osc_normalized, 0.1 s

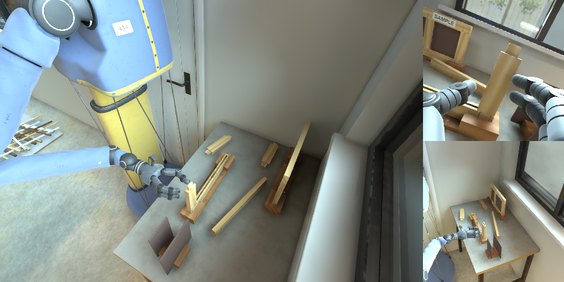R 528 -213 150, 98 21 -4, 21 -93 31, 57, tips 0 -40 176, 15 40 178, -15 39 178. Base. Camera 921 -527 929, -42 55 -72, 79 62 2

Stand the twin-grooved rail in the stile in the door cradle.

[-0.033, 0.063, 0.002, -0.258, -0.030, 0.068, 0.24, 0.000, 0.000, 0.000, 0.000, 0.000, 0.000, 0.000, 0.000, 0.000, 0.000, 0.000, 0.000]
